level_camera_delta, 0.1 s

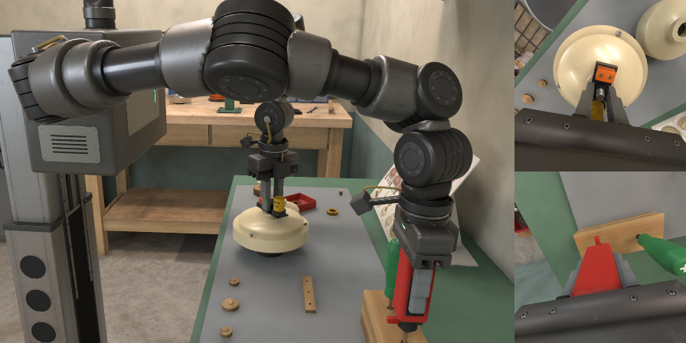R 231 368 551, 0 100 0, 4 0 100, 42. L 41 399 956, 0 100 0, 83 0 55, 21. Base. Camera 539, 1 32 95, 100 -2 0

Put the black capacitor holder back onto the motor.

R499500500500500500488 L500500500500500500490 B500500500
